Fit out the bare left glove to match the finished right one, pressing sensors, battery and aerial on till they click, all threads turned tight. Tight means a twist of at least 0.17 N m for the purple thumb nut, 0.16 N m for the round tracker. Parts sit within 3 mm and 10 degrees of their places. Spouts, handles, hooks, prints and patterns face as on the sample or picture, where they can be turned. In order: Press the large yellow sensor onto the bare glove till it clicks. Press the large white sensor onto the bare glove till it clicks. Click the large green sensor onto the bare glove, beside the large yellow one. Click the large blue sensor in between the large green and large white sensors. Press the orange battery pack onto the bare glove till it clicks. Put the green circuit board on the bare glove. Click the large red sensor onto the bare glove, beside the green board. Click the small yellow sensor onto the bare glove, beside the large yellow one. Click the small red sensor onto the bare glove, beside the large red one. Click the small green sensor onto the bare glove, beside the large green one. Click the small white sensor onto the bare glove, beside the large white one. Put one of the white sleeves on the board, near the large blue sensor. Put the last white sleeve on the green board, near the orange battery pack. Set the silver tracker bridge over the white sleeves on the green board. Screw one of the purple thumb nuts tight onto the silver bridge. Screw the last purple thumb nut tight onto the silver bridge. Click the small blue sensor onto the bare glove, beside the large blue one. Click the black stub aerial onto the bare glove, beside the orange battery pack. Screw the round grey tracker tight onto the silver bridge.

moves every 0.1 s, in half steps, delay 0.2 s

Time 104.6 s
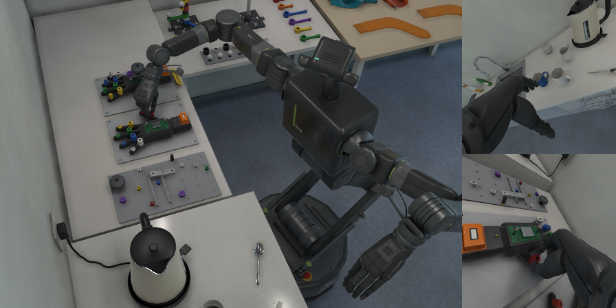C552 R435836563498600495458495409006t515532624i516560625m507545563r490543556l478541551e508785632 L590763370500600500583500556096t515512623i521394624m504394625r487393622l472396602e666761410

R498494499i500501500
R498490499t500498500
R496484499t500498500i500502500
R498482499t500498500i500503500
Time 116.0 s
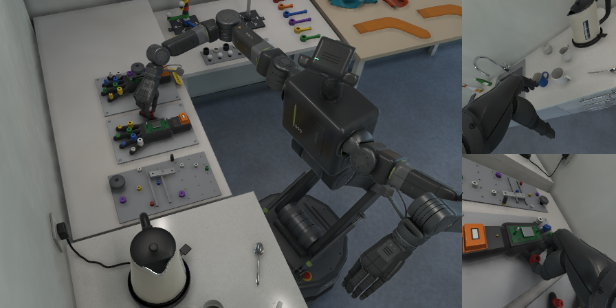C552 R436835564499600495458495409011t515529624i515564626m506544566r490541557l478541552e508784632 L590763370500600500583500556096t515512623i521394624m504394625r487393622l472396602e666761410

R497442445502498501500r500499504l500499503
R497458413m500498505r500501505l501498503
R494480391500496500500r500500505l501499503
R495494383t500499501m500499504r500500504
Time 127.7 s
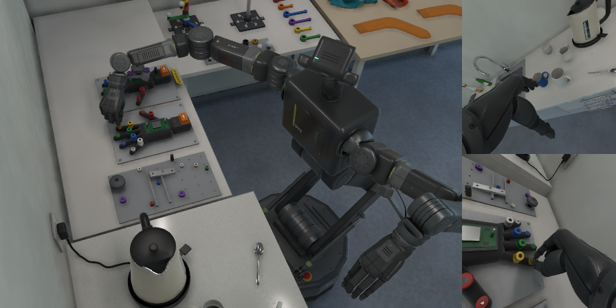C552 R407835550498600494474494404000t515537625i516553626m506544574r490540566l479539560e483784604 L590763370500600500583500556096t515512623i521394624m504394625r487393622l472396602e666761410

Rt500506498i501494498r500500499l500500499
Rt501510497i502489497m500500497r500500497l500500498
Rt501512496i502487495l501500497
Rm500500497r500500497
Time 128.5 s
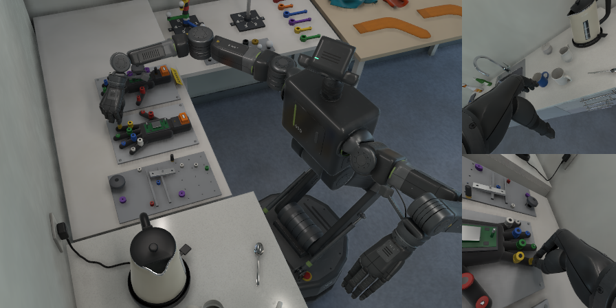C552 R407835549498600494474494404000t514539625i517550625m506544569r490540561l479540555e483784604 L590763370500600500583500556096t515512623i521394624m504394625r487393622l472396602e666761410

R499538502t501504499l500500503
R497542501t501505499i500498500m500500503r500500502l500500502
R497546501t502511497i502491497m500500499r500500499l500500499
Rt502514495i502487495m500500497r500500497l501500498
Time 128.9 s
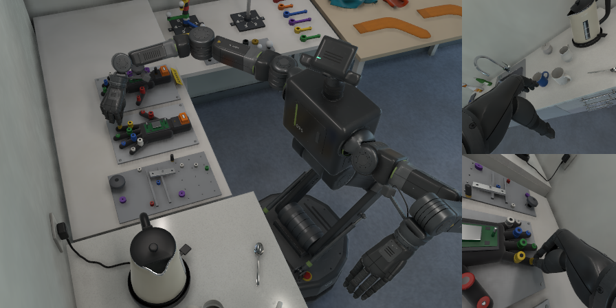C552 R408836550497600493474492404000t514541625i517551626m506544572r490540564l479539558e483785604 L591763370499600500583500556096t515512623i521394624m504394625r487393622l472396602e666761410

R498546499l501501497
Rt502512496i502488496m500500497r500500497
R498540499t502513496i502488495m500500497r500500497l500500498
R498528499t502512496i502488496m500500497l500500498
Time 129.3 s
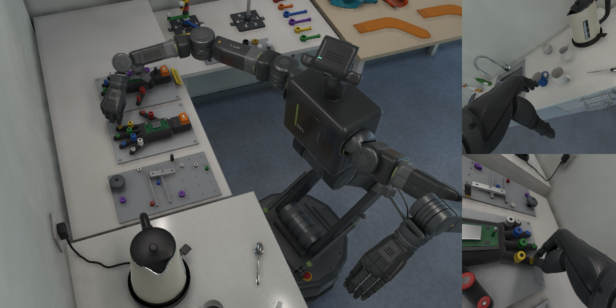C552 R408836550497600493473492404000t514541624i517551625m506544569r490540561l479540555e483785603 L591763370500600500583500555096t515512623i521394624m504394625r487393622l472396602e665761410

R498516499m500500497r500501497l500500498
R498504499503498497500t502513496m500500497l500501498
R498498499l500501498
Rt502513496m500501498r500501499
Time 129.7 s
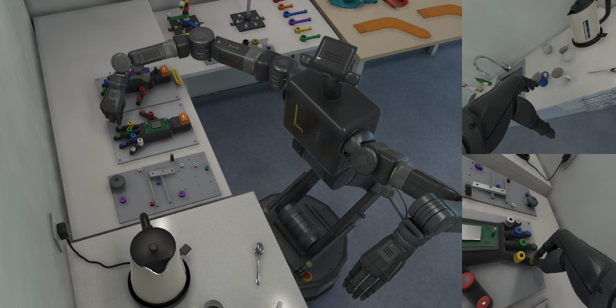C552 R408835550498600494474494404000t514541624i517551625m506544565r490541558l478540553e483785603 L590763370500600500583500556096t515512623i521394624m504394625r487393622l472396602e666761410

Rt502511496i502490496
Rm500501500r500501499
Rt502512496i502489496
Rt502512496i502488496
R500500500t502507497i501493497m500499502r500499502l500500501
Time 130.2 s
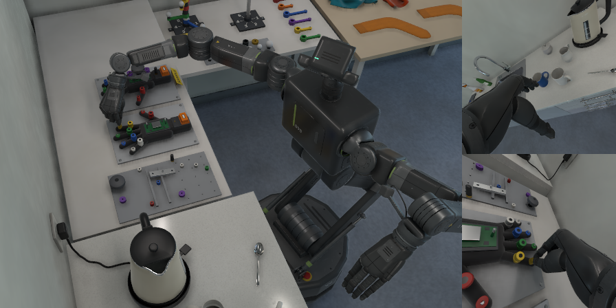C552 R407835550498600495474495404000t514542624i517551625m506545563r490542556l478541551e483785603 L590763370500600500583500556096t515512623i521394624m504394625r487393622l472396602e666761410

Rt501496499i499505499m500500506r500498506l501498505
Rt501489500i498514501m500500506r500499505l501498507
Rt501489500i498513500m500500506
Rm500500502r500500502l500500504
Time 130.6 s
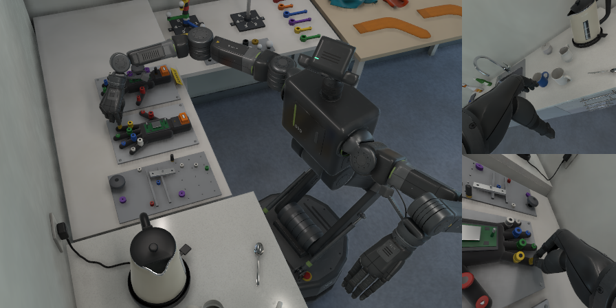C552 R407835550498600495474495403000t514539624i517552625m506544568r490541560l479540555e483785603 L590763370500600500583500556096t515512623i521394624m504394625r487393622l472396602e666761410

R500498500m500500502r500500502l500500502
Rm500500502r500500502
Rr500500502
R500502500
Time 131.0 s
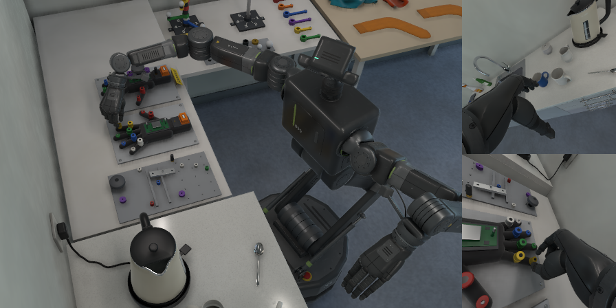C552 R407835550498600495474495404010t515529624i515564626m506544573r490541564l479539560e483785603 L590763370500600500583500556096t515512623i521394624m504394625r487393622l472396602e666761410

R502506501m500499501r500500502
R502512501
R502512501
R502510501
hold
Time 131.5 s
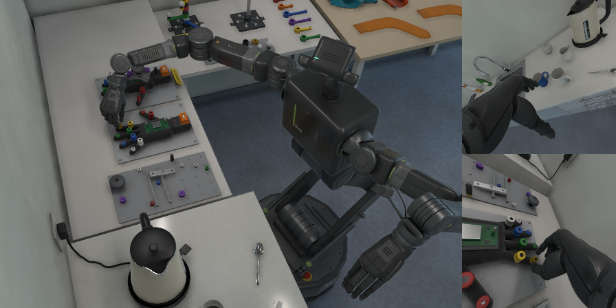C552 R408837550498600495474495404010t515529624i515564626m506544574r490541566l479539560e483785604 L590763370500600500583500556096t515512623i521394624m504394625r487393622l472396602e666761410

R500500500
hold
hold
Rt500504500i500494500
hold
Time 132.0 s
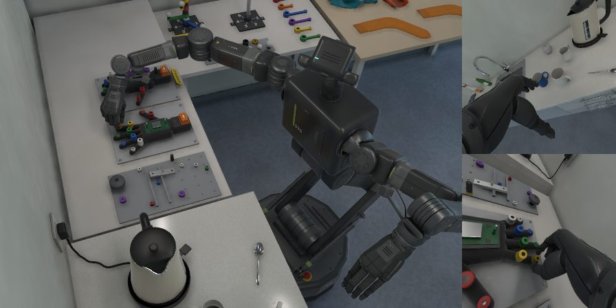C552 R408838550498600495474495404010t515529624i515564626m506543574r490541566l479539560e483786604 L590763370500600500583500556096t515512623i521394624m504394625r487393622l472396602e666761410

Rt500504500i501494500
Rt500504500i501494500
Rt499500500i500497499
Rt500504499i501494498m500500499r500500499l500500499
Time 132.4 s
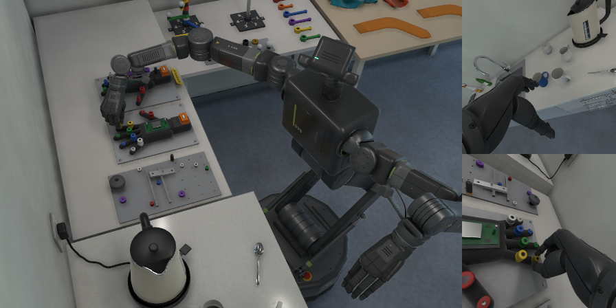C552 R408838550498600495474495404003t515533624i516559626m506543574r490541566l479539560e483785604 L590763370500600500583500556096t515512623i521394624m504394625r487393622l472396602e666761410

Rt501508497i502490496m500500497r500500497l500500497
Rt501511497i502488496l501500497
R502496501t501510497m500500497r500500497
R502494501t501511497i502488496m500500497r500500497l501501498
R500492500m500500497l500500498
Rm500500497r500500497l500500498
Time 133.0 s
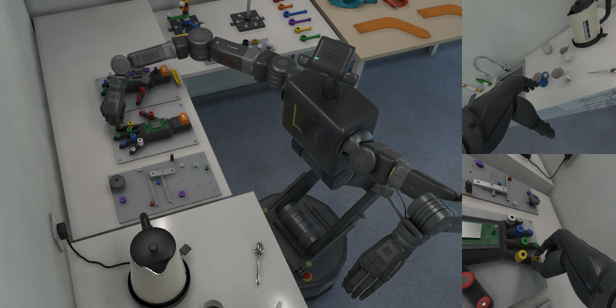C552 R408838550498600495474495404002t515534624i516557626m506544570r490541563l479539557e483785604 L590763370500600500583500556096t515512623i521394624m504394625r487393622l472396602e666761410

Rm500500497l500500498
R502494501m500500497r499500497l500501498
hold
Rm500500497r500501498l500501498
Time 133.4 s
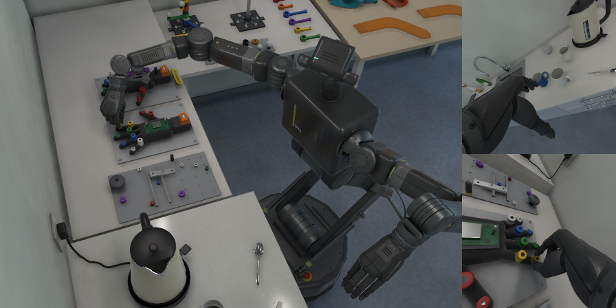C552 R408838550498600495474495404002t516534624i517557626m506544566r490541558l479540553e483785604 L590763370500600500583500556096t515512623i521394624m504394625r487393622l472396602e666761410

hold
Rt501508498i501491497
R502496501t500503499i500497499m500500501l500500501
R502498501t500499500i500501500m500500502r499499501
Rt500499500i500501500
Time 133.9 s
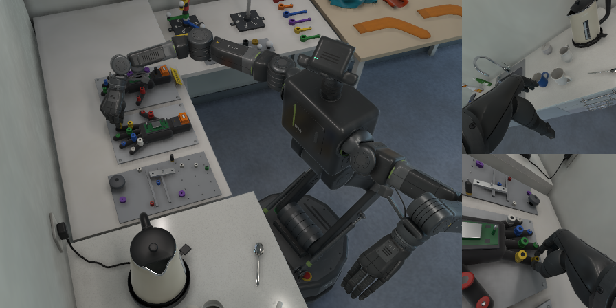C552 R408837550498600495474495404003t516533624i516558626m506544564r490541557l478541552e483785604 L590763370500600500583500556096t515512623i521394624m504394625r487393622l472396602e666761410

R502496501t500498500i500502500
R500484500500498500500t500498500i500502500
R502472494500496500500t500495500i499507500m500500501r500500501l500499501e497484497
R513464471500492500500t500495500i499507499m500498503r501499503l501498503
R528464442500488500500t500497500m500498504r500500506
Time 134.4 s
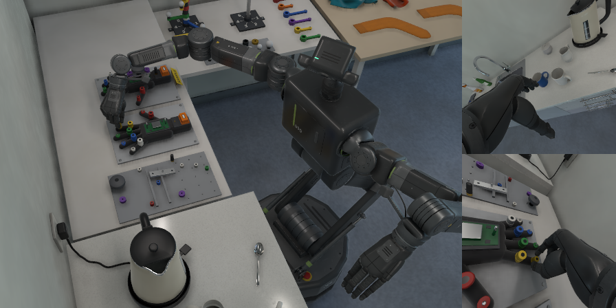C552 R408836550498600495475494403007t516531624i517561626m506544565r490540558l478541553e483784603 L590763370500600500583500556096t515512623i521394624m504394625r487393622l472396602e666761410

R541474415500484500500m500498504r500500505l501499503
R546486402500484500500m500500502
R549496392500484500500m500500502r500500502l500500502e485494471
R551498393500484500500m500500502r500500502l500500502e483494466
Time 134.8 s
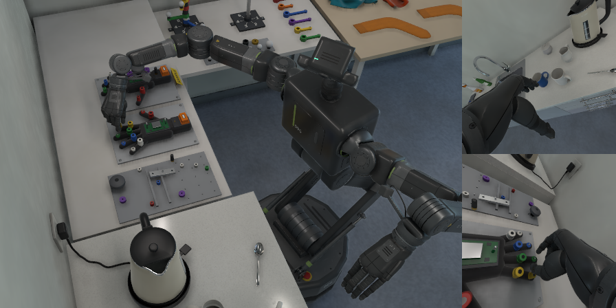C552 R413830538499600495483494402013t515527624i516567625m507541570r490540564l479539556e481782601 L590763370500600500583500556096t515512623i521394624m504394625r487393622l472396602e666761410

R551498393500484500500m500500502e481490459
R550500395500484500500m500501502l500500501
R549498394500484500500l500501501
R549500394500486500500
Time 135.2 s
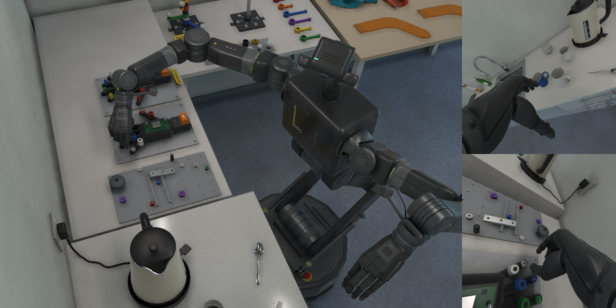C552 R423830516499600495494495400013t515527624i516567625m507542572r490540566l478539559e478781593 L590763370500600500583500556096t515512623i521394624m504394625r487393622l472396602e666761410

R549498394498486499500m500501501e481498437
R550500395498486499500e485494437
R550500395500484500500m500501501e485496426
R550504397500484500500e489500423
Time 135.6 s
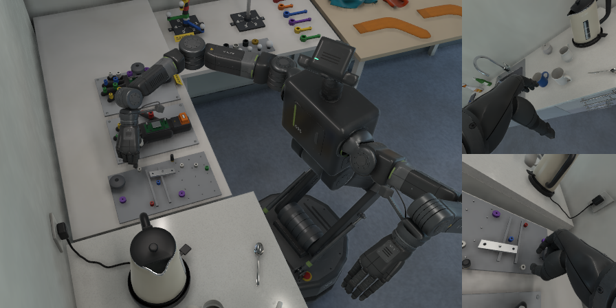C552 R433830495500600495504495400013t515527624i516567625m507543573r490540566l478539559e475780581 L590763369500600500583500556096t515512623i521394624m504394625r487393622l472396602e666761410

R544516406500484500500e492506424
R540526417498486499500
R530538439498486499500
R519544462500486500500
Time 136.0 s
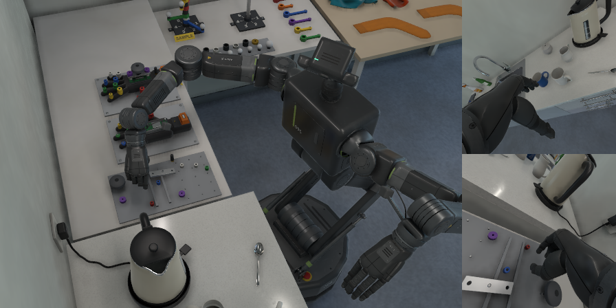C552 R442832475501600495515495401014t515527624i516567625m507543574r490540566l478539559e473781566 L590763369500600500583500556096t515512623i521394624m504394625r487393622l472396602e666761410

R508540484500486500500
R504526495498490499500
R502512501497494501500
R501504503
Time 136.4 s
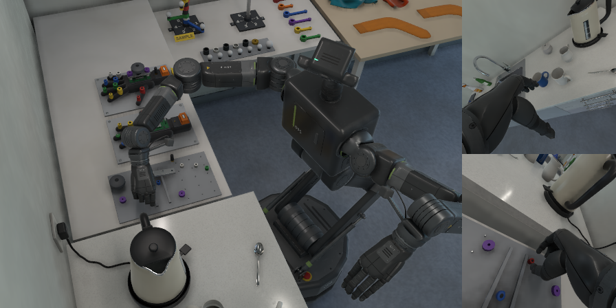C552 R446840467502600495524495403014t515527624i516567625m507543574r490540566l478539559e473786559 L590763369500600500583500556096t515512623i521394624m504394625r487393622l472396602e666761410

hold
hold
hold
hold
R498498506
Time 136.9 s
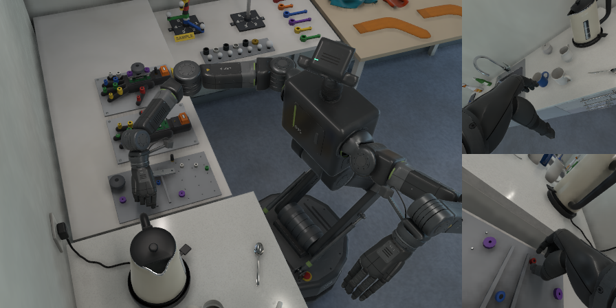C552 R446841467501600495526495404014t515527624i516567625m507543574r490540566l478539559e473787559 L590763369500600500583500556096t515512623i521394624m504394625r487393622l472396602e666761410

hold
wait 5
R501506503
R501514503
R501516503
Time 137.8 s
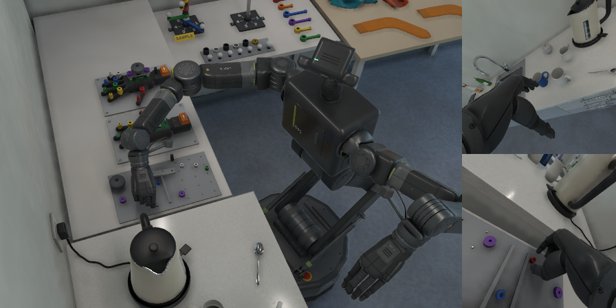C552 R446841468501600495526495404014t515527624i516567625m507543574r490540566l478539559e473787560 L590763369500600500583500556096t515512623i521394624m504394625r487393622l472396602e666761410

R501510503
R501504503
hold
hold
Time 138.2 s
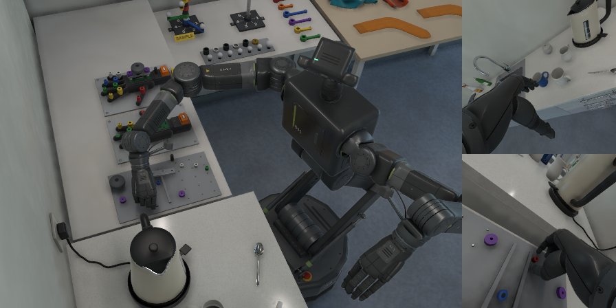C552 R446844468501600495526495404014t515527624i516567625m507543574r490540566l478539559e473789560 L590763369500600500583500556096t515512623i521394624m504394625r487393622l472396602e666761410

R499498502t499503500i499499500
Rt500505500i500496500
Rt500505500i500496500
R501498503t500504500i500496500
Rt500504500i500496500
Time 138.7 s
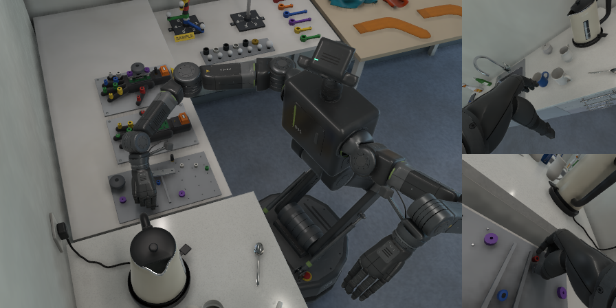C552 R446845468501600495526495404008t515531624i515564625m507543574r490540566l478539559e473789559 L590763369500600500583500556096t515512623i521394624m504394625r487393622l472396602e666761410

Rt499504500i500496500
Rt500504500i501496500
Rt500501500i500499500
Rt501504498i501495498m500500499r500500499
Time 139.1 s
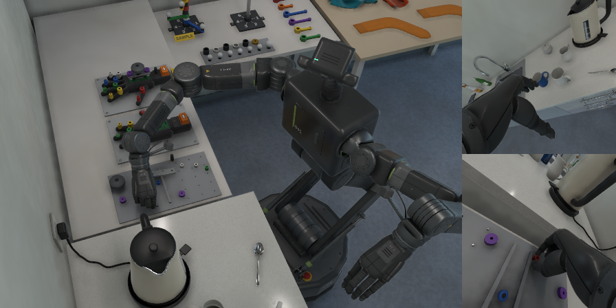C552 R446845468501600495526495404003t515535625i516561626m507543574r490540566l478539559e473789560 L590763369500600500583500556096t515512623i521394624m504394625r487393622l472396602e666761410

Rt501509497i501491497m500500497r500500497l501500498
R499496502t501511496i501490496
R501484503501502498500m500500497r500500497l501500497
R500468504500504500500m500500497r500500497e499478504
